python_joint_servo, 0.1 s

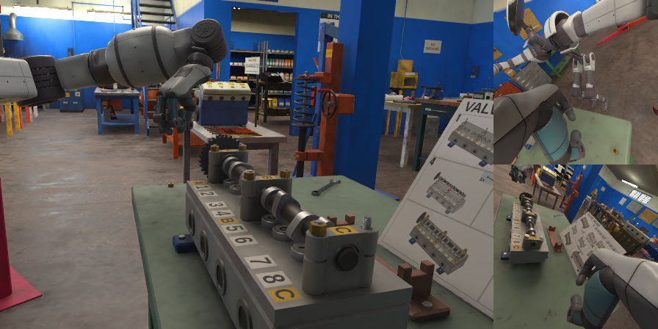R joints 143 80 -88 106 110 -72 -18, 666 -415 220, -1 0 -100, 70 72 0, 10, tips 24 37 133, 26 80 135, 9 54 92. L joints 113 75 -63 97 127 -115 -99, 567 476 145, 0 -1 -100, 68 73 -1, 11, tips 25 -36 133, 26 -81 136, 9 -54 93. Torso joints 284. Base. Camera 417 -470 297, 32 92 -23, 95 -32 4
right.servo_j([2.502, 1.390, -1.542, 1.847, 1.924, -1.261, -0.320])
right.gripper.move(0.010)
right.move_thumb(0.024, 0.037, 0.133)
right.move_index(0.026, 0.080, 0.135)
right.move_middle(0.009, 0.054, 0.092)
left.servo_j([1.981, 1.314, -1.106, 1.691, 2.223, -2.007, -1.726])
left.gripper.move(0.011)
left.move_thumb(0.025, -0.036, 0.133)
left.move_index(0.026, -0.081, 0.136)
left.move_middle(0.009, -0.054, 0.093)
torso.move(0.284)
base.move(0.000, 0.000, 0.000)

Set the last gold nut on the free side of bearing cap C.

right.servo_j([2.504, 1.389, -1.542, 1.846, 1.924, -1.263, -0.320])
left.servo_j([1.952, 1.349, -1.149, 1.656, 2.169, -1.991, -1.837])
left.move_index(0.026, -0.081, 0.135)
left.move_middle(0.009, -0.055, 0.092)
